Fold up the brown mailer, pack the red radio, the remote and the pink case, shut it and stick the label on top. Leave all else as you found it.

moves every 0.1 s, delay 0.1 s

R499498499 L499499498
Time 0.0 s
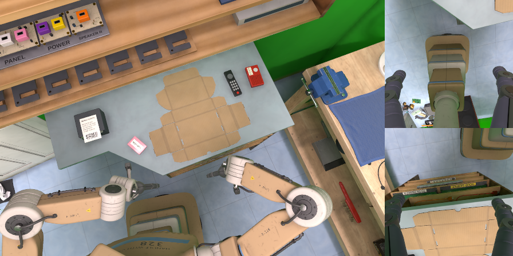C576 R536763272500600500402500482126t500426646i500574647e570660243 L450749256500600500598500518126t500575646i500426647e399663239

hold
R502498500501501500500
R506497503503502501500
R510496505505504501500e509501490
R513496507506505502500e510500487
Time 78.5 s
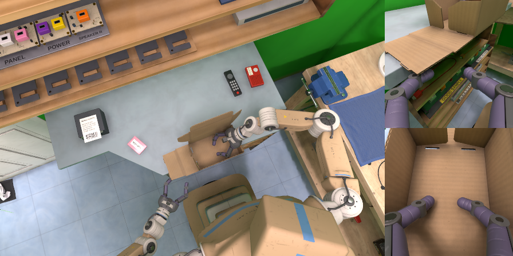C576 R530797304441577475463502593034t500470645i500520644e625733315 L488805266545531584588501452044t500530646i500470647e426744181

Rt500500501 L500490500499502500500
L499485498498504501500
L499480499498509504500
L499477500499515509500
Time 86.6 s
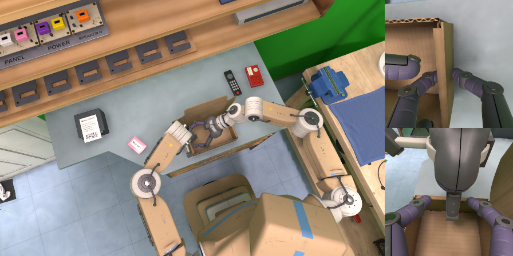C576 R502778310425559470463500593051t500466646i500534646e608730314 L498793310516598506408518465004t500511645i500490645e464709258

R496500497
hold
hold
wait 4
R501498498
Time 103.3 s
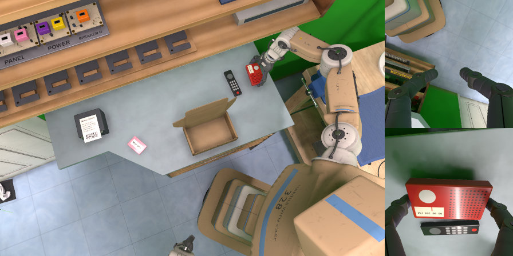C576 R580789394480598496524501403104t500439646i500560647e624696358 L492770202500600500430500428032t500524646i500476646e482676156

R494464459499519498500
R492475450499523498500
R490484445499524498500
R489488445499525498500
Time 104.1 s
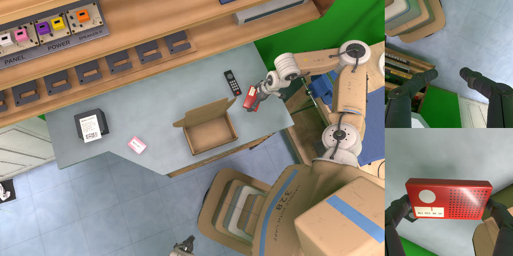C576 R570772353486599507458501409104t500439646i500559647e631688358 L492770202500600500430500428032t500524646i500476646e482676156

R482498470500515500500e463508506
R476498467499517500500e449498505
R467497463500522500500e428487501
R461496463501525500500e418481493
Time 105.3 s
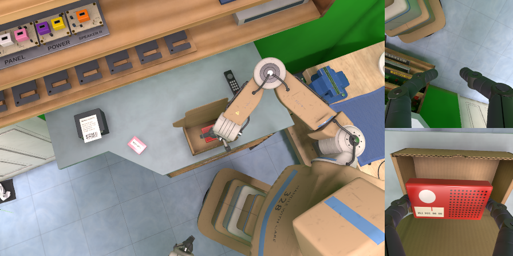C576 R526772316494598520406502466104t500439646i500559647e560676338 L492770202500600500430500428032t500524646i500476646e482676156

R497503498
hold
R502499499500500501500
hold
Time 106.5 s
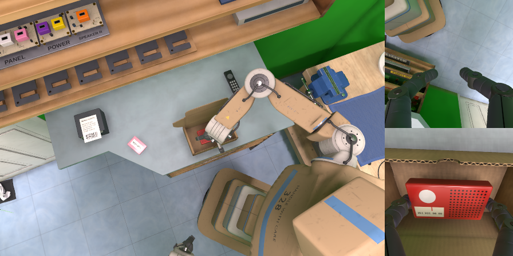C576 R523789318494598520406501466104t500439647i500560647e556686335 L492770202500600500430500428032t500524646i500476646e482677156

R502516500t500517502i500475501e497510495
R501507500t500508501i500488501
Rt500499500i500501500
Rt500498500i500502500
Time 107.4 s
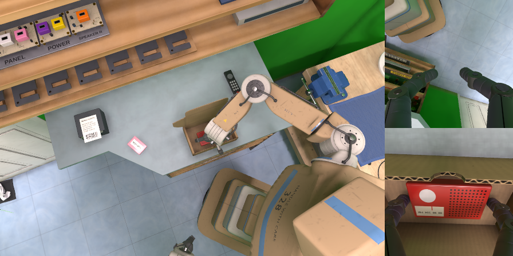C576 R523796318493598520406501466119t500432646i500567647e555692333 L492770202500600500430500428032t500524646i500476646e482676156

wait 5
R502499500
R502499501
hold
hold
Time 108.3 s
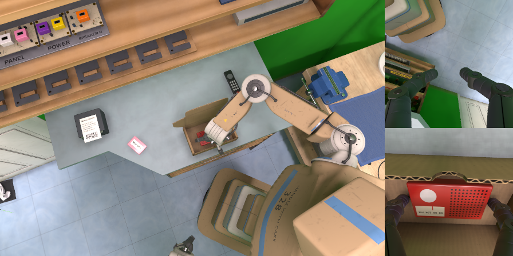C576 R523796318494598520406501466119t500432646i500567647e555692333 L492770202500600500430500428032t500524646i500476646e482676156

R501496499t500501500
R502482500t500512500i500489500
R505467501
R515455502t500510499i500489499
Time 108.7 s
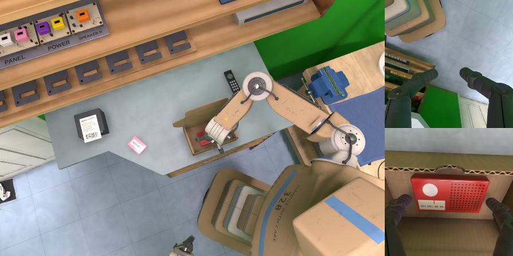C576 R523791318493598519406500466107t500439647i500561647e556689334 L492770202500600500430500428032t500524646i500476646e482676156

R526449503t500505499i500489499
R539454507t500504500i500489500e524467519
R549465510499500498500t500504500i500487500e530468520
R556473514497501494500t500506500i500494500e536472520
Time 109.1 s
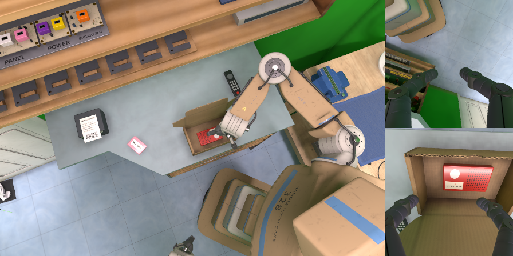C576 R536771320493598519406500466085t500447646i500548646e564676342 L492770202500600500430500428032t500524646i500476646e482676156

R558480519495502490500t500508500i500495500e544482523
R557486526493502489500t500509500i500496500e556495527
R554491531491502491500t500508500e567504526
R553495536491501495500t500498500i500495500
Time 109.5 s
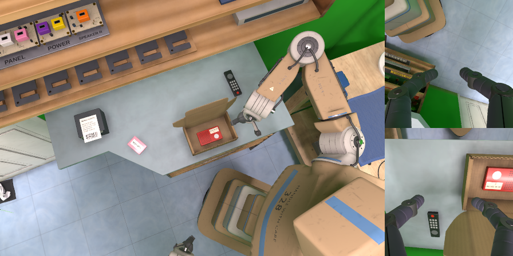C576 R560763330505599511406508467069t500456646i500541646e585668353 L492770202500600500430500428032t500524646i500476646e482676156

R550498538493500500500t500505499i500486498
R536500533498499503500t500503500i500496500
R520501527504499504500t500512499i500488498
R512501525506500504500t500501500i500507501
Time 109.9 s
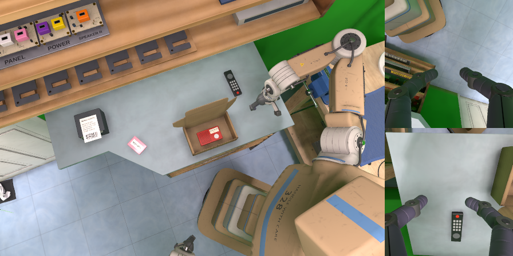C576 R578763345503600503406504466056t500460646i500532646e620676359 L493770202500600500430500428032t500524646i500476646e482676156

R510501525506500504500e525510495 Le501500501
R497504532508500504500e509503499
R479507541511500505500e487497503
R465509544509500503500e470494507
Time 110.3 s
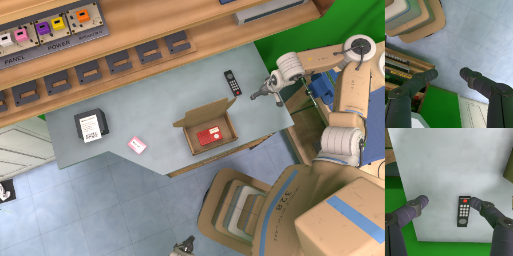C576 R578765359496599513406501466061t500461646i500538647e630681358 L493770202500600500430500428032t500524646i500476646e482676156

R457510541
R459514535502500501500
R465516530e461505502
R476518521e472513501
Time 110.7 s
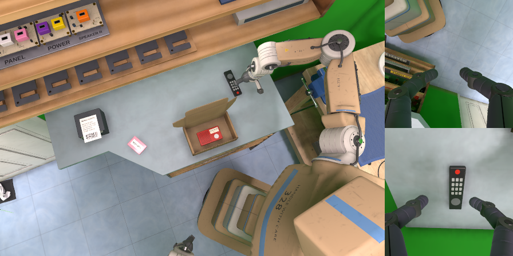C576 R561771377495598519406501467061t500461646i500539647e615678360 L492770202500600500430500428032t500524646i500476646e482676156

R485519512
R492514505
hold
R500499498
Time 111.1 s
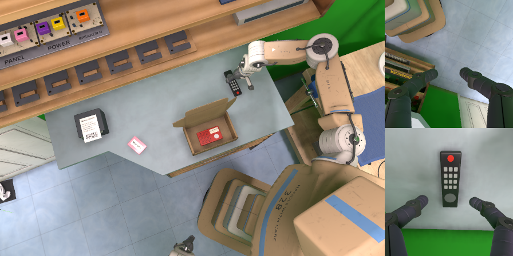C576 R555779383494598519406501466061t500461646i500539647e606683360 L492770202500600500430500428032t500524646i500476646e482676156

hold
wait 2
R500498498
R499498497
hold
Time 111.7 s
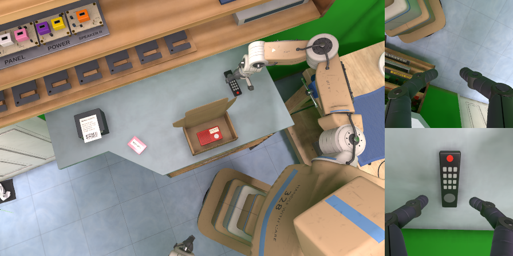C576 R555779383494598519406501466061t500461646i500539647e606683360 L492770202500600500430500428032t500524646i500476646e482676156

hold
hold
R500505500500499500500
R500513502
R499520503500499500500
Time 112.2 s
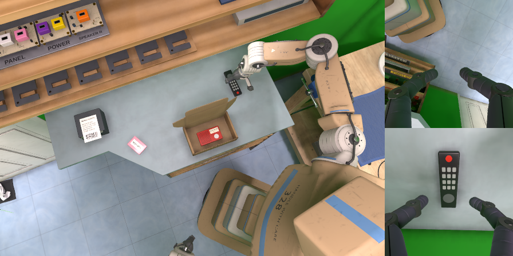C576 R554780383494598519406501466061t500461646i500539647e605683360 L492770202500600500430500428032t500524646i500476646e482676156

R499524503500499500500
R499526504
R499526504500499501500t500506500i500494500
R499519502t500512500i500488500
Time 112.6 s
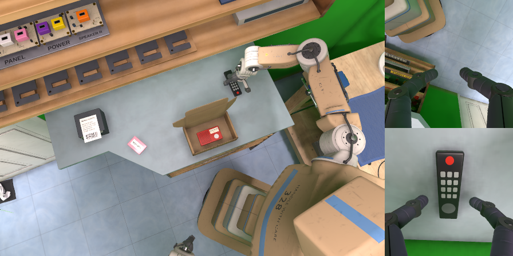C576 R554791385494598519406501465061t500461646i500539647e600689359 L492770202500600500430500428032t500524646i500476646e482676156

R500512501t500512500i500488500
R501505500t500511500i500488500
Rt500503499i500495499
R502501500t500507498i500487497
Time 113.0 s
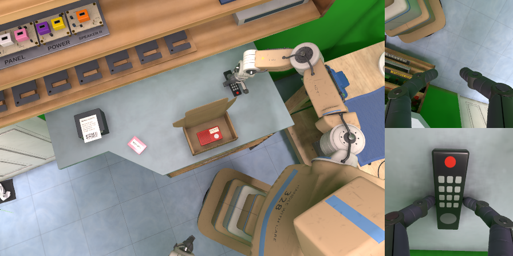C576 R553797386493598519407500464039t500473646i500529646e598692359 L492770202500600500430500428032t500524646i500476646e482676156

R502501500t500512496i500480494
hold
Rt500512497
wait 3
R503486498
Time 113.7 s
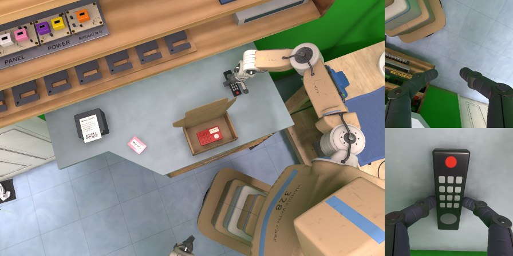C576 R553797386493598519407500464035t500475645i500526646e598692359 L492770202500600500430500428032t500524646i500476646e482676156

R505471495501499500500
R512460487500495499500t500511497i500484496
R521458479499490498500t500512497i500482495
R529465471498483498500
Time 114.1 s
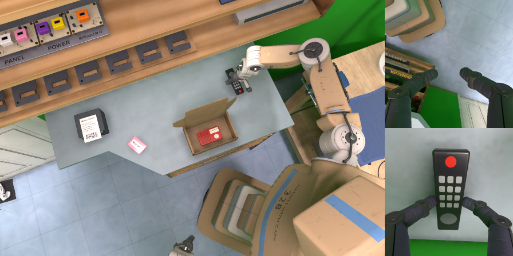C576 R556787384493598519408501461035t500475645i500526646e605687360 L492770202500600500430500428032t500524646i500476646e482676156

R535475464498478498500
R538484461498477498500t500512496
R539488460498476498500
R534489458498476498500
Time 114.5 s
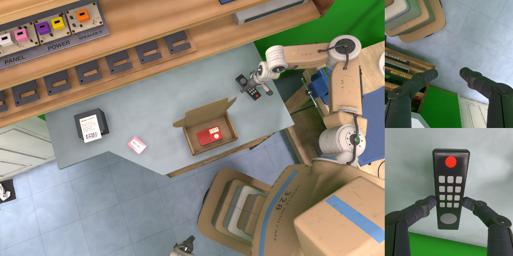C576 R570776370490598514423501436035t500475646i500526646e625685359 L493770202500600500430500428032t500524646i500476646e482676156

R527490453498476499500
R509492451497476499500
R491494450495475498500
R473496455495475498500e455488513 Le501500501
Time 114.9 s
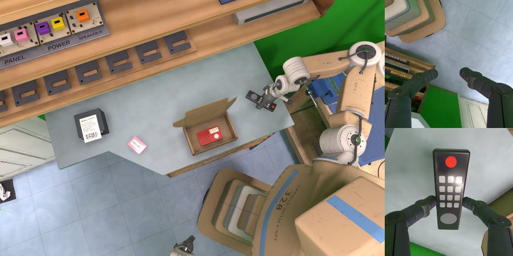C576 R580772351487599508451500413035t500475645i500526646e637687356 L493770202500600500430500428032t500524646i500476646e482676156

R462497459496476499500
R459497464499477501500
R458498465501477503500
R456497469502477504500
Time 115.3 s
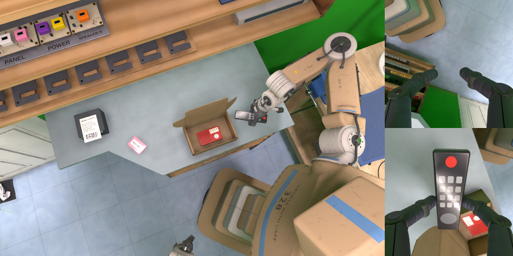C576 R565772333487599499485497401035t500475645i500526646e614681360 L492770202500600500430500428032t500524646i500476646e482676156

R453496473501477505500
R451495478500477505500
R451495483500478504500
R455497486500486502500
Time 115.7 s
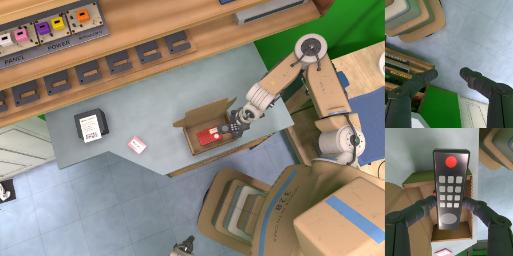C576 R544771321482598496521499402035t500475645i500526646e591679357 L492770202500600500430500428032t500524646i500476646e482676156

R461501489500494501500
R471506492
R482510494e482505491
R492507497e489502494
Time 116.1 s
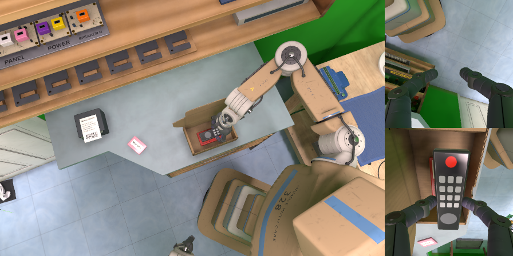C576 R526772316482598493534500406035t500475645i500526646e577679351 L492770202500600500430500428032t500524646i500476646e482676156

hold
Rt500510497i500484496
Rt500505499i500490498
R501498500500500501500t500504499i500492498
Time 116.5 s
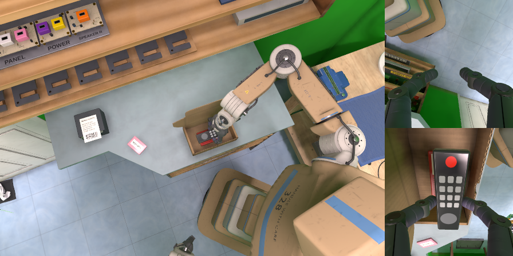C576 R524774316481598493534500406035t500475645i500526646e574680350 L492770202500600500430500428032t500524646i500476646e482676156

hold
R501501501i500492498
R499507504
R499515506
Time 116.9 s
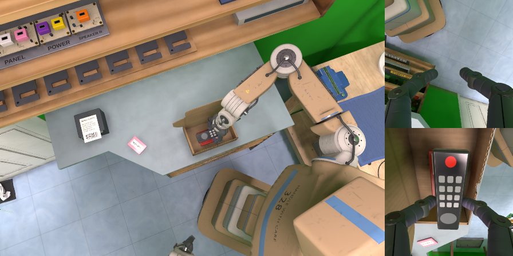C576 R524775316481598493534500406036t500474646i500526646e575680350 L492770202500600500430500428032t500524646i500476646e482676156

R500521504
R500525502
R501526500t500507498i500490498
R501521499t500508498i500488497
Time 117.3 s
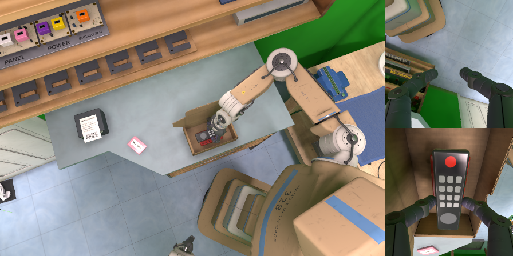C576 R523784318481598493534500406036t500474646i500526646e574686350 L492770202500600500430500428032t500524646i500476646e482676156

R501513499t500509497i500486496
R501506499t500505499i500493499
Rt500499500i500501500
Rt500497500i500502500
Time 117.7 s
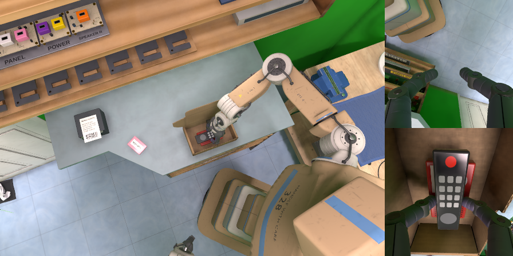C576 R523791318481598493534500406036t500474646i500526646e573691349 L492770202500600500430500428032t500524646i500476646e482676156

Rt500496500i500504500
Rt500496500i500504500
hold
Rt500498500
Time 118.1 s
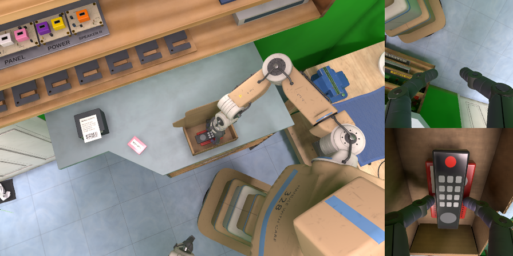C576 R523791318481598493534500406043t500470646i500530647e573691349 L492770202500600500430500428032t500524646i500476646e482676156

hold
Rt500499500
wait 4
R502499500
hold
hold
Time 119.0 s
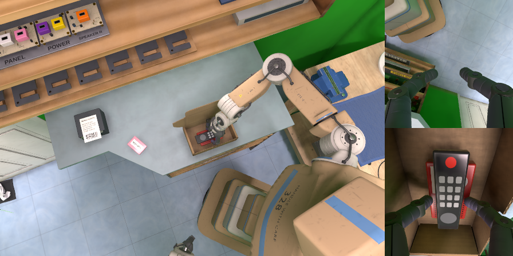C576 R523791318481598493534500406047t500468646i500531647e573691349 L492770202500600500430500428032t500524646i500476646e482676156

hold
R501486499500503498500 L488501498500499501500t500512500i500488500
R503472497500507496500 L473503498500495502500t500523500i500478500
R507462492501513493500 L462506497500485506500
R514458487501519490500e486472491 L454507497501475511500i500487500e500504502
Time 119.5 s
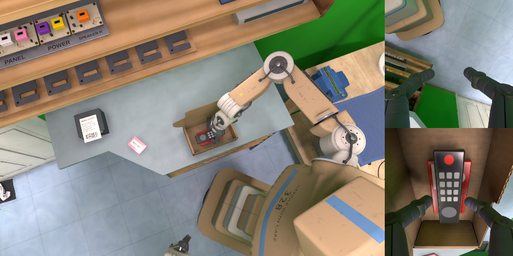C576 R524786318483598494529499404047t500468646i500531647e573688349 L486771202499600500433499426052t500535646i500467647e482677155

R523463480502522488500 L451507497502471514500e499508502
R529473475502521489500e487486491 L451507497503471515500e499510504
R526487479502514492500e489494491 L451508497505471515500e498509505
R520497485501507495500 L451507497506471515500
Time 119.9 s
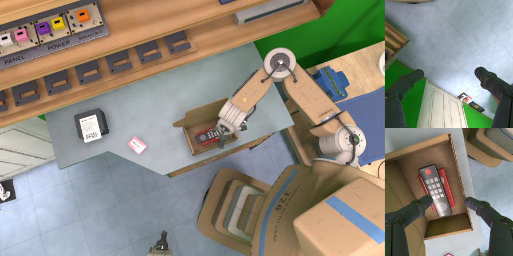C576 R533771310496600499499499400047t500468646i500531647e568678346 L465775200482598498468492406076t500547646i500454647e482680156

R511499492 L456505498507474514500
R505500497500501499500 L463505499506479512500
L471504499504489507500
L477502499
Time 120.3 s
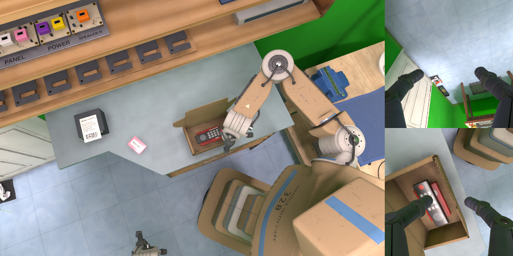C576 R538770306500600501493501400047t500468646i500531647e566677344 L445779199465594496507498400077t500547646i500454647e482685158

L488500499
L498499500500500501500
hold
hold
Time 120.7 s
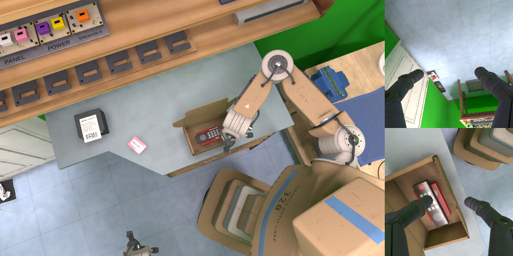C576 R538770306501600501493501400047t500468646i500531647e566677344 L438780199463593496510500400077t500547646i500454647e482686159

hold
hold
L501498499 B500501498
B501502490
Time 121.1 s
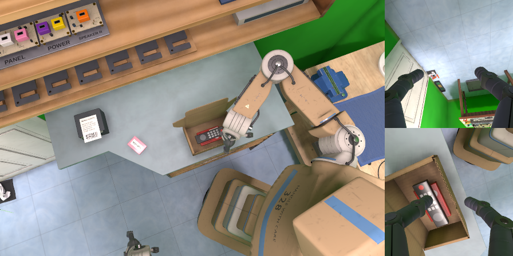C576 R538770306501600501492501400047t500468646i500531647e566677344 L438780199463593496510500400077t500547646i500454647e482686159

B502505479
B503507469
B503509459
B504512449
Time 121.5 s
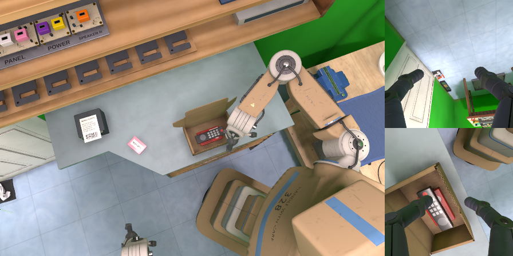C576 R542770308501600500485501401047t500468646i500531647e572677344 L435780208462593499502500400077t500547646i500454647e477686163

B505514441
B506515435
B507516429
B507517425
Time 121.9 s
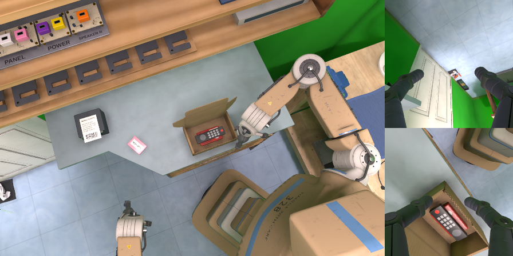C576 R555770310501600500467501406047t500468646i500531647e589677340 L430780233463593506484500401077t500547646i500454647e464686180

B507518422
B507518423
B507517423
B507516426
